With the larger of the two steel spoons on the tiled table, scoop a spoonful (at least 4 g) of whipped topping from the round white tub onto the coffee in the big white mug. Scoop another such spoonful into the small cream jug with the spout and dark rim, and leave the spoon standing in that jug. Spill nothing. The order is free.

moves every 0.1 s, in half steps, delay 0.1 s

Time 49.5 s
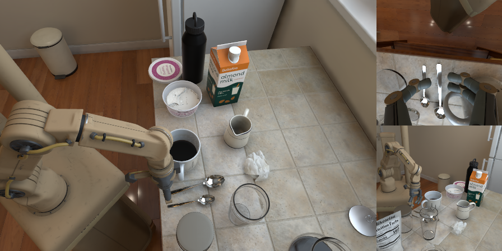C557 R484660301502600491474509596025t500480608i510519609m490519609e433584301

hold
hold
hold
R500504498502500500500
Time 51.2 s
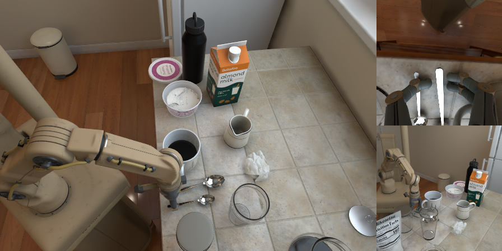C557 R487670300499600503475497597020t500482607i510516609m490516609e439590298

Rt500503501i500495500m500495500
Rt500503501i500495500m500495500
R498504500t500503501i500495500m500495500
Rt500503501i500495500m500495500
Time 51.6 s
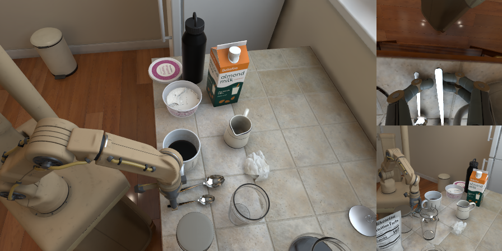C557 R487670300499600503475497597011t500485607i510511609m490511609e439590298

Rt500504501i500495500m500495500
Ri500495500m500495500
Rt500499500i500500501m500499500
Rt500501499i500499499m500499499
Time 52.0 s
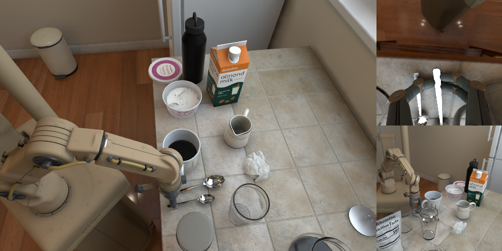C557 R487670301499600503475497597007t500486608i510508610m490508610e439590298

R498506498t500503498i500498498m500498498
R487502493t500503499
R471500490t500504499i500497499m500497499
R455500485498500500500
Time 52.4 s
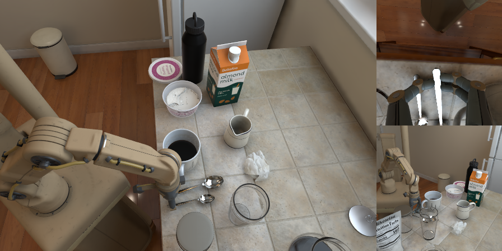C557 R484670300499600503475497597007t500486607i510508609m490508609e437588298

R442500482496498500500
R438504481496498500500
R442506482t500503499i500498499m500498499
R463506489498500500500t500501500i500499500m500499500
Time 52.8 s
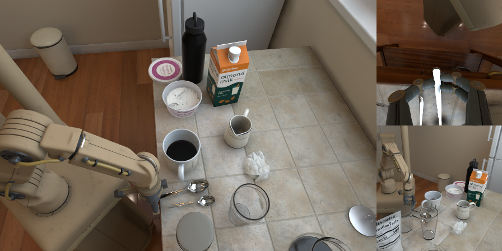C557 R472670296500600501475499597007t500486608i510508609m490507609e429582297

Rt500499500i500501500m500501500
Rt500498499m500502500
Rt500498499i500503500m500503500
Rt500495500i500509500m500508500
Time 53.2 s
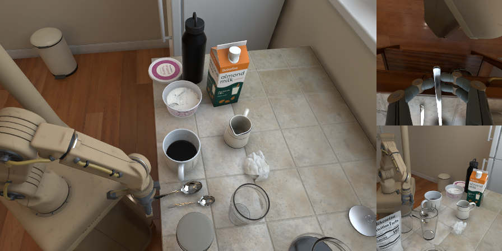C557 R470671296500600500475500597010t500485607i510509609m490509609e428581297

Rt500497501i500508500
Rt500499501
Rm500503500
hold
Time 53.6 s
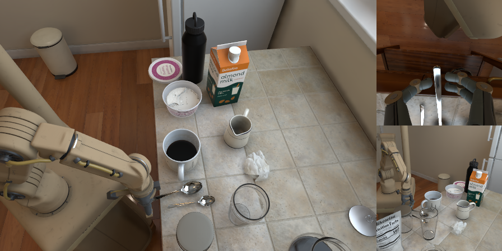C557 R470671296500600500475500597019t500482608i510516609m490516609e428581297

R500500498496500500500
R500502498480500500500
R500504498464500497500
R500506498455502493500
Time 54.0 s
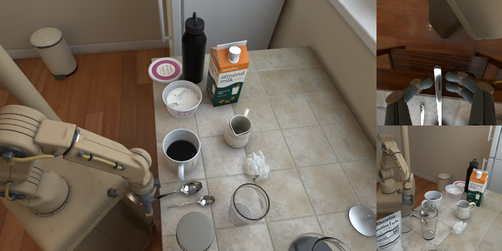C557 R470671296500599486475514596020t500482608i510517609m490516609e429582300

R500506498453502492500
R502504498453502488500
R502504498453502484500
R500502498452500478500
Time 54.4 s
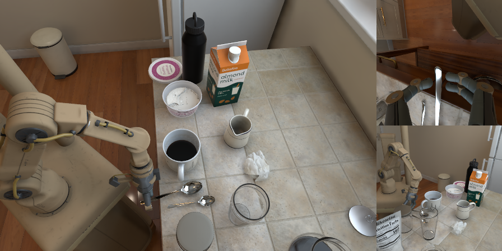C557 R470672295508587452479549585020t500482608i510517609m490517609e431584309

R500500498452496476500
R502500498452494474500
R502500498454492472500
R502500498472494480500
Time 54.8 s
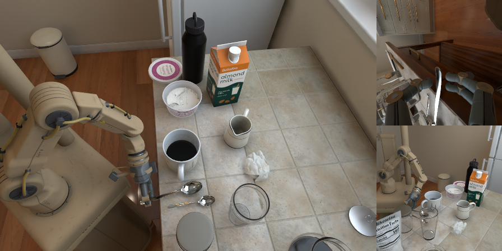C557 R471672295526561425488579560020t500482608i510517609m490517609e434591321

hold
hold
hold
hold
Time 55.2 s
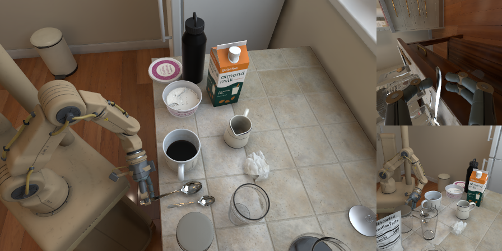C557 R471672294528557423490581557020t500482608i510517609m490517609e434592323

hold
R500500496
hold
R500500496
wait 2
Rt500506500i500495500m500495501
hold
Rt500505500i500495500m500495500
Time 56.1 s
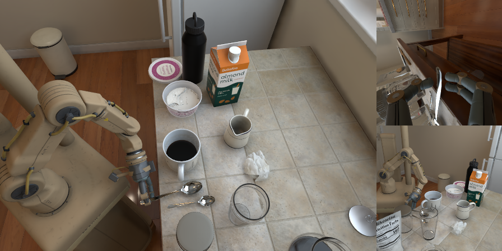C557 R471672294528557423490581557013t500486609i510514609m490514610e434592322

Rt500503500i500495500m500494500
Rt500503500i500495500m500494500
Rt500503500i500495500m500495500
Rt500504500i500495500m500494500
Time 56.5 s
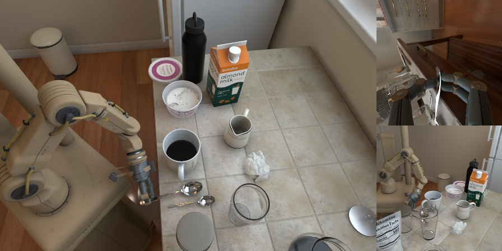C557 R471672294528557423490581557003t500490609i510508609m490507610e434592322

Rt500504500i500495500
R500494498t500505496i500496497m500496497
R500486498t500511490i500491493m500492493
R504476496t500515486i500488490m500488490
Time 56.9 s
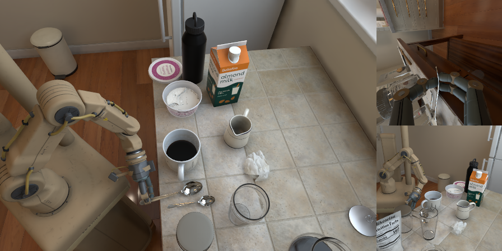C557 R471670294528557423490581557000t500492608i510505608m490504608e433591322

R509466491i500489493m500489492
R509470491t500516488i500488493m500486492
R504484494
Rm500486491
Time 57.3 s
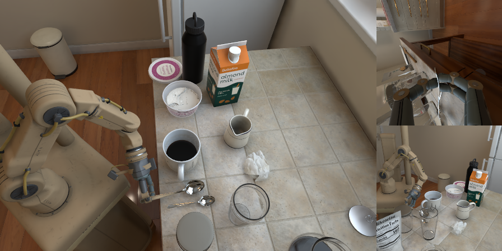C557 R472665293528558423490581557000t500493608i510504608m490504609e431588319

hold
hold
R500496498
R500482498e502484502
R500466498e502466502
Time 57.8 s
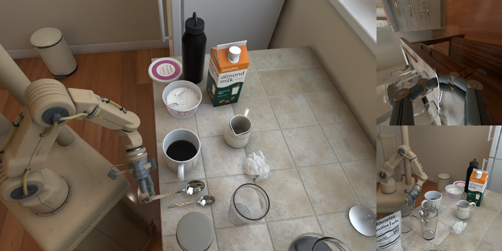C557 R472664293528557423490581557000t500493608i510504608m490504609e431587319

R500456498e502458502
R500458498e502460502
R500466496e504466504
R500482496
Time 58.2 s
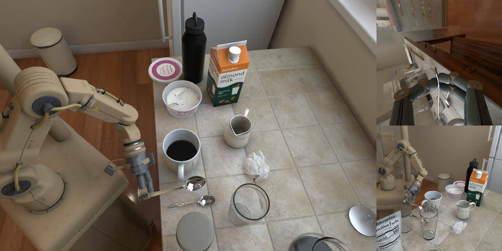C557 R472655293528557423490581557000t500493608i510504608m490504609e431578319

R500496498500500500500
hold
hold
hold
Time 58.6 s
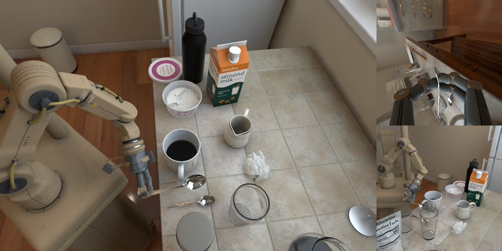C557 R472653293528557423490582557000t500493608i510504608m490504609e431577319

R515460511492488499500
R530424526482476499500
R533418542478468504500
R530430554479464508500
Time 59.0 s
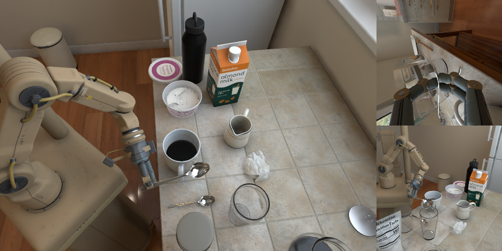C557 R478641299539550423481587546000t500493608i510504608m490504609e427574319

R527444562477460514500
R523454568475458518500
R520466575475456518500
R516474577475456520500
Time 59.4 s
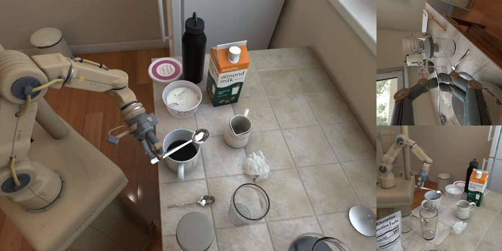C557 R483631315556543429459589521000t500493608i510504608m490504609e422574323

R510480579475458520500t500516486m500486490
R504484580473458520500
R498486580471458520500
R494486583471458518500
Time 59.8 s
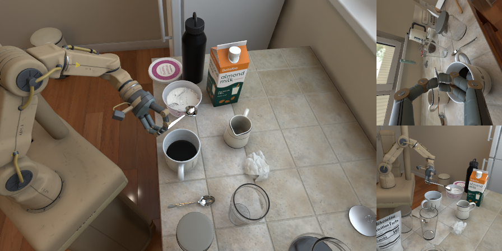C557 R484627333570539441444582488000t500493608i510504608m490504609e420576328

R490486583471458516500
R486486575473460514500
R489490545483476509500
R497496514
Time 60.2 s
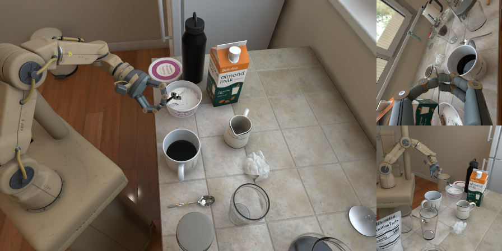C557 R482624349580537453443571459000t500493608i510504608m490504609e416577333

R502500498500498500500
hold
R500500496
R500506498500500500500
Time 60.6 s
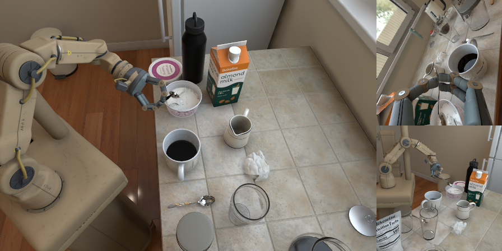C557 R482624349580537453443571458000t500493608i510504608m490504609e416577333

R498534504492496499500
R499562512486494495500
R501568512491492491500
R503560510503490490500
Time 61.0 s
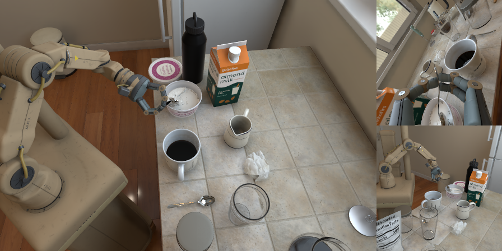C557 R482635352584530454448570451000t500493608i510504608m490504609e418584339

R505548508511492489500
R505542508517494491500
R502540506523496492500
R502538506527498492500
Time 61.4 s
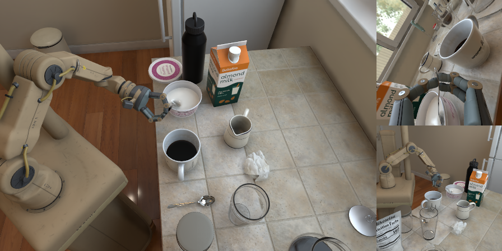C557 R483645354588528461456579458000t500493608i510504608m490504609e419589342

R503530510524500494500
R505520514518500497500
R505512518512498499500
R505510516510498499500
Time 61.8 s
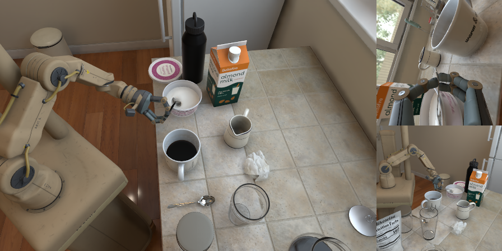C557 R484650358589530466459586469000t500493608i510504609m490504609e419592344

R502508504518500497500
R499504492528500494500i500489493m500486489
R501496482536500493500
R502484478540502497500
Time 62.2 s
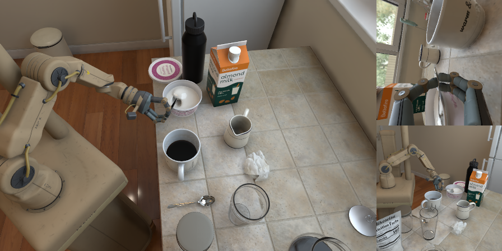C557 R484651358590532472463592486000t500493608i510504609m490504609e419590343

R502464472538504499500
R500450470530502500500
R500464480518502501500
R501486492506502500500
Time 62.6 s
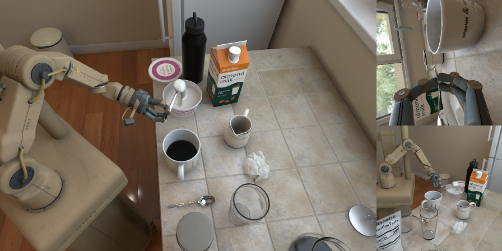C557 R484643353590538478462592507000t500493608i510504609m490504609e418580334

hold
R500500498
hold
hold
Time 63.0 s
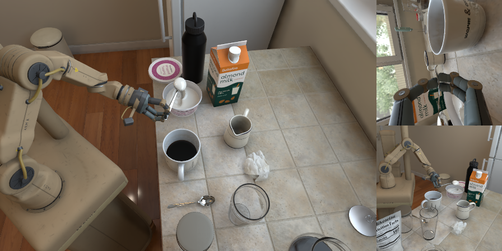C557 R484643353590538478463593507000t500493608i510504609m490504609e418580335

hold
hold
hold
hold
